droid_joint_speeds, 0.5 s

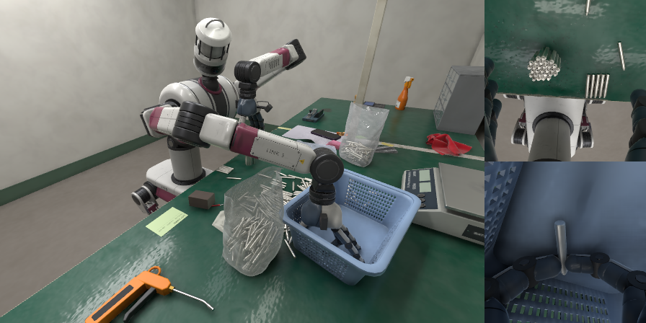R joints 144 23 51 56 -71 -71 5, 845 -294 4, 14 -17 -98, 92 39 6, 2, tips 0 -13 128, 23 97 134, 0 7 130, -23 93 137. L joints 161 13 88 116 122 81 10, 459 -24 152, 0 0 -100, 0 -100 0, 126, tips 0 76 145, 23 -74 147, 0 -74 147, -23 -74 147. Torso joints 16. Camera 913 -722 492, -50 72 -49, 83 56 -3

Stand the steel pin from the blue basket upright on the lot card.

[-0.01, 0.00, 0.04, -0.05, 0.05, -0.03, -0.09, 1.00, 0.000, 0.000, 0.000, 0.000, -0.002, 0.002, 0.000, 0.000, 0.000, 0.000, -0.012, 0.007, 0.00, 0.00, 0.00, 0.00, 0.00, 0.00, 0.00, 0.00, 0.000, 0.000, 0.000, 0.000, 0.000, 0.000, 0.000, 0.000, 0.000, 0.000, 0.000, 0.000, 0.000]
